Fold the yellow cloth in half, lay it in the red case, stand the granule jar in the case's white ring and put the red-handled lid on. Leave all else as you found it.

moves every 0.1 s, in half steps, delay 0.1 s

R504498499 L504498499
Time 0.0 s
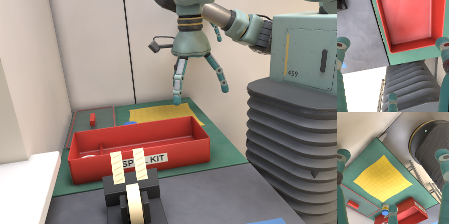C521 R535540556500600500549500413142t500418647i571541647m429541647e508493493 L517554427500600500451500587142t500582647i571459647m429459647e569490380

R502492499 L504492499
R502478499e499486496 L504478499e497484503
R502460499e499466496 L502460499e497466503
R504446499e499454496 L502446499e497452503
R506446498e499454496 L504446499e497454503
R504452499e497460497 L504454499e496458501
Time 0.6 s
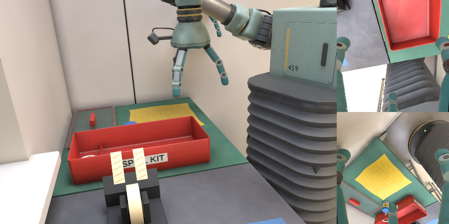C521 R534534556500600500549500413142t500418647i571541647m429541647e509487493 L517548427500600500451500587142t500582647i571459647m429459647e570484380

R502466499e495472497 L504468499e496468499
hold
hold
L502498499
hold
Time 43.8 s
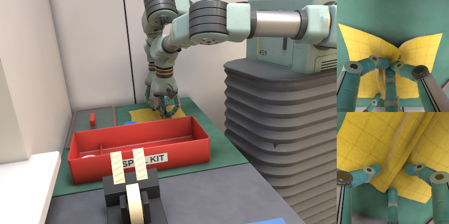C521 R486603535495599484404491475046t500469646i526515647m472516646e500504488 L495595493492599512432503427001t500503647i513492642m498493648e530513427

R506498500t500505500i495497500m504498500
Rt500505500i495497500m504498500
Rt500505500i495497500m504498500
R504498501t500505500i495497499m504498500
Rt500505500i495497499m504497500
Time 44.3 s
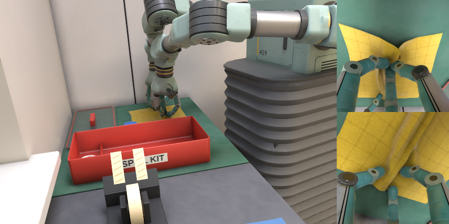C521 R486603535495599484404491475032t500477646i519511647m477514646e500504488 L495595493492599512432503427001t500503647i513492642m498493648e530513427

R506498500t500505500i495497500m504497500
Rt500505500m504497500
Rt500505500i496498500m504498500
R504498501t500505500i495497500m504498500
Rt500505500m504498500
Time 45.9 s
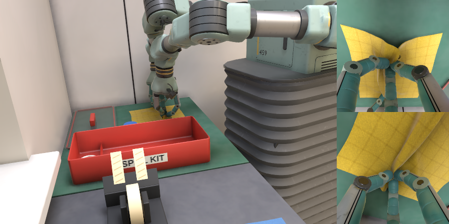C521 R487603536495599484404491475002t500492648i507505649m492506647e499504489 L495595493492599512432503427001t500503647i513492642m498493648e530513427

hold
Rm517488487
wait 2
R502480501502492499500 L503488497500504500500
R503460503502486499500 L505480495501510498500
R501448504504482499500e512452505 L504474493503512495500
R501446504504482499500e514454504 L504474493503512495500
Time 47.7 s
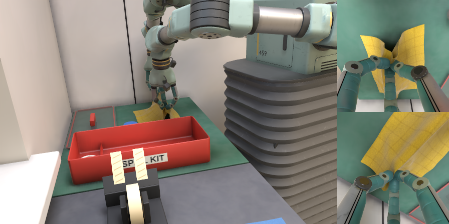C521 R487586537499599486410493457000t500492648i507505649m495506645e504490489 L495586492498599515424508436000t500502647i512493642m499492648e530509424

R499398496501494498500e539434497 L505400495503496489500
R494394493501494498500e541434499 L507394496503496489500
R489396491501494498500e542440501 L509394495501494489500
R482404487499486498500 L510402493502486491500
R478412481499476498500 L512414490501478496500
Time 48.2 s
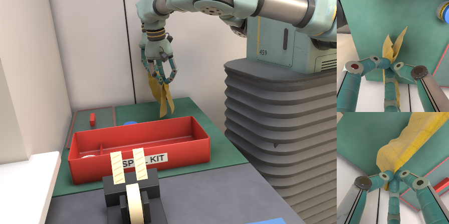C521 R485562536502599487412495453000t500492648i507505649m495506645e514474488 L496562491506598516428516432000t500502647i512493642m499492648e533496424

R475424478500470500500 L514426490499472498500
R475438478500472500500 L514440492500474500500
R484462486500482500500 L510462493500482500500
R494482493
hold
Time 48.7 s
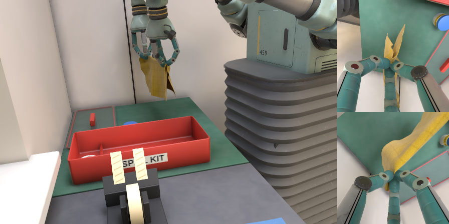C521 R479548532505599488423496437000t500492648i506505649m495506645e521466489 L498548489504598518442517421000t500502647i512493642m499492648e537486422

hold
hold
hold
hold
L506498498
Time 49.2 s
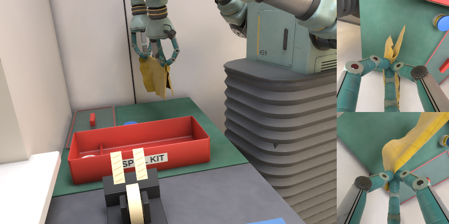C521 R479548532505599488423496437000t500492648i506505649m495506645e521466489 L498548489504598518442517420000t500502647i512493642m499492648e537486422

hold
hold
hold
hold
hold
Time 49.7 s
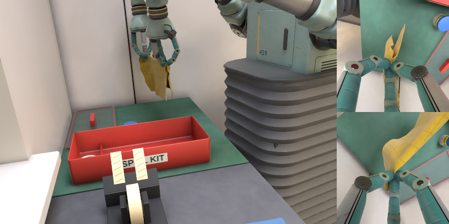C521 R479548532505599488423496437000t500492648i506505649m495506645e521466489 L498548489504598518442517420000t500502647i512493642m499492648e537486422

hold
hold
B499499503
B497495513
B494490529
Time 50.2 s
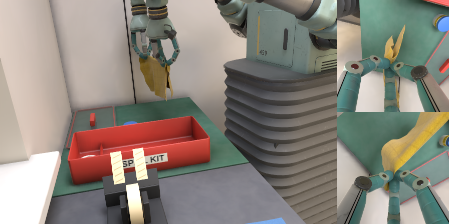C521 R479548531505599488423496436000t500492648i506505649m495506645e521466489 L498548488504598518442517420000t500502647i512493642m499492648e538486422

B492484544
B490480556
B488477565
B487475569
B487475569
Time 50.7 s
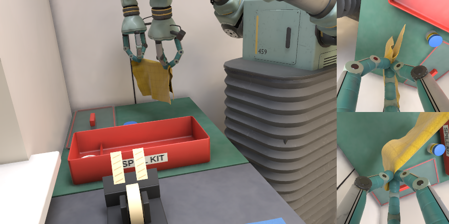C521 R473548516507599489437496422000t500492648i506505649m496506645e522466484 L501548479501598518459517410000t500502647i512494642m499492648e550486421

B488477565
B489480558
B491483547
B494488532
B497495516
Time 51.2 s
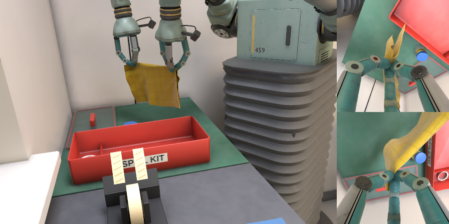C521 R470548499509599491455496411000t500492648i506506649m496506645e526466478 L505548468497598518479517404000t500502646i512494642m499492648e567486422

hold
hold
hold
hold
hold
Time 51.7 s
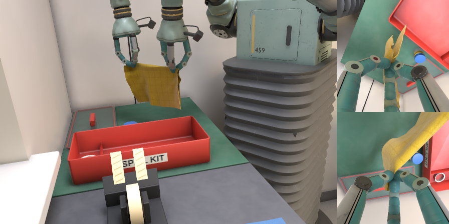C521 R470548497509599491456496410000t500492648i506506649m496506645e526466477 L506548467496598518481517403000t500502646i512494642m499492648e569486422

hold
hold
hold
hold
hold
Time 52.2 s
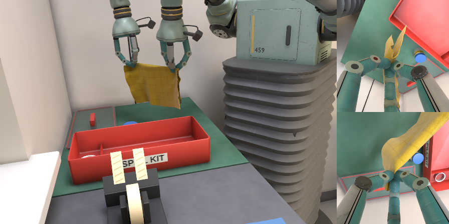C521 R470548498509599491456496410000t500492648i506506649m496506645e526466477 L506548467496598518481517403000t500502646i512494642m499492648e569486423

hold
hold
hold
hold
hold
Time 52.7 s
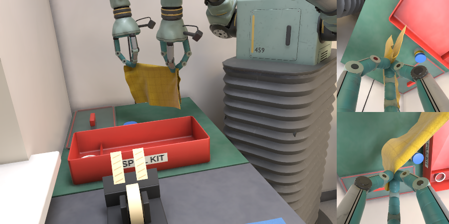C521 R470548498509599491456496410000t500492648i506506649m496506645e526466477 L506548467497598518481517403000t500502646i512494642m499492648e569486423

hold
hold
hold
hold
hold
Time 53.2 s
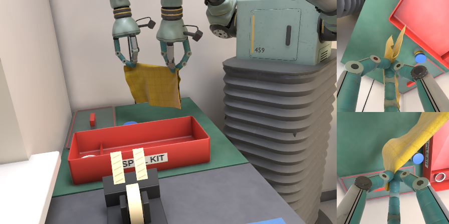C521 R470548498509599491456496410000t500492648i506506649m496506645e526466477 L506548467497598518481517403000t500502646i512494642m499492648e569486423

R502498499500498500500 L503498503500498500500
R491502490497484503500 L505502511501484498500
R480506481493470506500 L506506521501470498500
R472508475491462507500 L506508527503462495500
R471508473493460506500 L506508529503460495500
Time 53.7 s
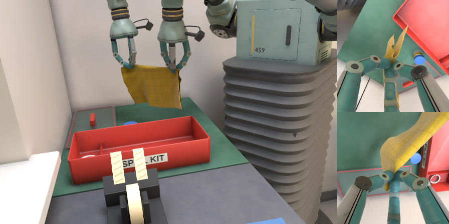C521 R468549495509599489468492406000t500492648i506506649m496506645e525466478 L506549470496598518493518402000t500502646i513494642m499492648e569486423

R473508470493458506500 L504508530503458497500
R477508469493458506500e477502513 L502510530504458499500
R479508469493458506500e477502513 L501510531504458499500
R480508468493460506500e478504510 L499508532504458499500
R482508468493460506500e477508509 L497508532504458499500
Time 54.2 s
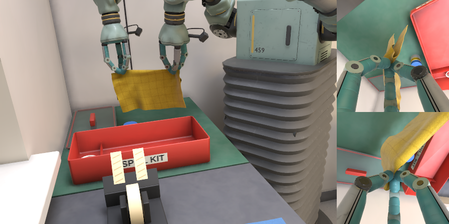C521 R461552488508599487502487401000t500492648i506506649m496506645e520466481 L505552477492598519528520406000t500502646i513494642m499492648e567487425

R485508469493460506500e477508509 L494508531506458498500
R488510472493458504500e476508509 L494512531506458498500
R490516474495460504500e477520498 L494516529504462501500
R493538477497472503500e478540481 L495538520501472502500
R498560478498486501500e477554471 L498560507498486501500
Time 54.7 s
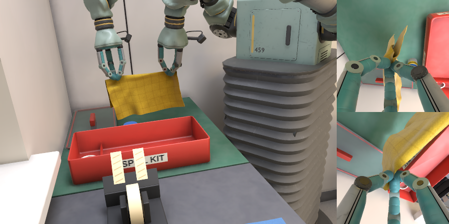C521 R457556481510598485535482408000t500492648i506506649m496506645e515467483 L503556484486597518557523421000t500502646i513494642m499492648e565488428

R501578475e474560468 L502580493496494501500
R503584468499498498500e477562469 L504584478496496501500
R508570448501496498500e488560466 L511568457492496500500
R513546428501494498500e500554465 L513546436490494501500
R516524410501492498500e510548464 L515526423488494501500
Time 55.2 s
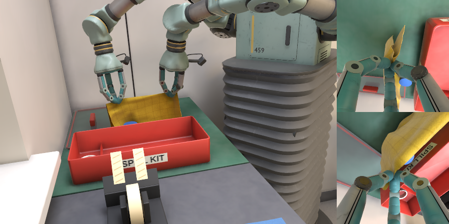C521 R457574472513598486540482410000t500492648i506506649m496506645e511480475 L503573479485598513562519424000t500502646i513494642m499492648e562496427

R519518405501494498500e509548466 L519520420486494502500
R517520408501494496500 L517518420486494502500
R517524414501496496500 L515522423485494500500
R514528419503496495500 L516528425485496500500
R517532420 L518532426485496500500
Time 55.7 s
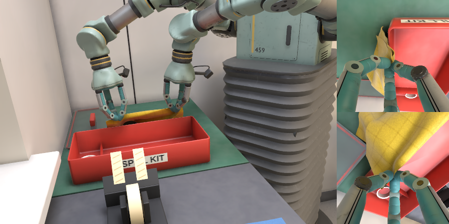C521 R461580450517598488543482412000t500492648i506506649m496506645e514490468 L506579460484599502566512425000t500502646i513494642m499492648e567496419

R516534427501498498500 L519536430487498499500
R518536432501500496500 L519538434488498501500
R516540439e490572486 L516540441490500501500
R514544446499500498500e488572489 L516542446492498500500
R513546452e488568493 L514544454494500500500
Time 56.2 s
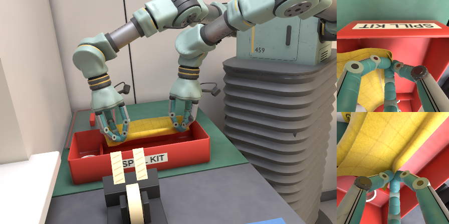C521 R464589434520597490544482412000t500492648i506506649m496506645e514504463 L510589443483598492567505426000t500502646i513494642m499492648e571498413

R511544459 L511544459
R511542466500500500500 L511546466
R509536473 L508538471498500501500
R506524484 L508526483
R503510495498500501500
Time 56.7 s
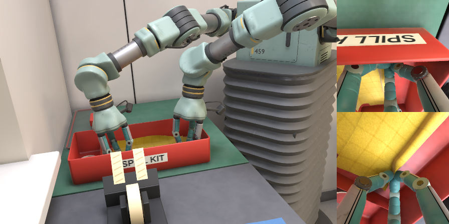C521 R466600424521597491544482412000t500492648i506506649m496506645e513517462 L512600434484598489567503425000t500502646i513494642m499492648e572505409

hold
hold
hold
R504474501500498500500 L501490502500498500500
R506450500500496500500 L500482506500496500500
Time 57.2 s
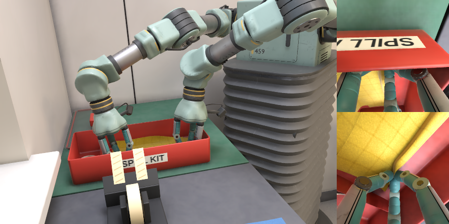C521 R466600424521597490544482412000t500492648i506506649m496506645e512518462 L512601434483598489567503426000t500502646i513494642m499492648e573506408

R504434505 L498472513500494500500
R502436516500498500500 L496468522
R499442534500500500500 L494468529500502500500
R496450545500504500500 L495468533500506500500
R492458552500506500500 L495468535500508500500
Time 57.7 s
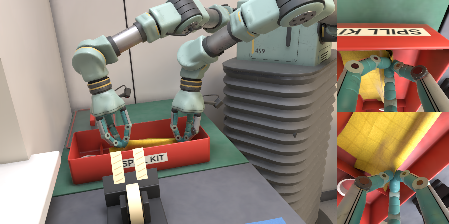C521 R466587428521597490545482413000t500492648i506506649m496506645e515509462 L510595438484598489568503427000t500502646i513494642m499492648e572503411

R491464557500508500500 L495470535500508500500
R490472559500510500500 L495470535500508500500
R490478561500510500500e491472511 L495468535500510500500
R490482561502510499500e485476513 L495470535500510500500
R491486557502508499500 L496472530500510500500
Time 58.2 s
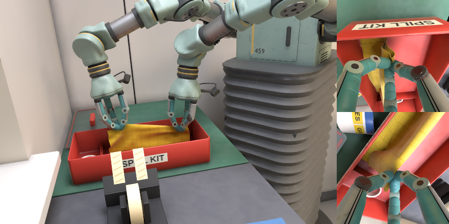C521 R463580441520597488538481410000t500492648i506506649m496506645e516499463 L509587446483598490563503422000t500502646i513494642m499492648e570498415

R496492538502506499500 L498482521
hold
R503496503
hold
L504498499
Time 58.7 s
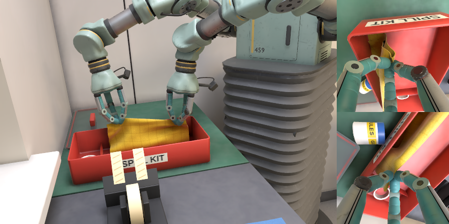C521 R461579447520597488535482408000t500493648i506506649m496506645e515496465 L508585450483598491560503420000t500502646i513494642m499492648e568496417

hold
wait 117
R504512491 L505508490501502502500
R505528480 L509518481
R508538471 L511526472
R509538466500498500500 L511526472
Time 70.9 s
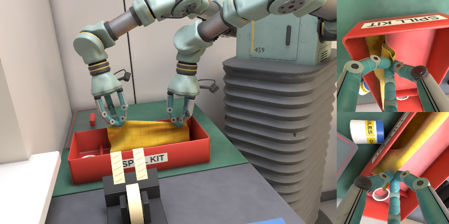C521 R462582446520597489535482408000t500493648i506506649m496506645e515498464 L508587448482598491559503420000t500502646i513494642m499492648e569497416

R510536468 L511526472500498500500
R510534468498498501500 L511524472
R509532466499498502500 L509524474500498500500
R509532466499496502500 L509524474500498500500
R509532466 L509524473500496500500
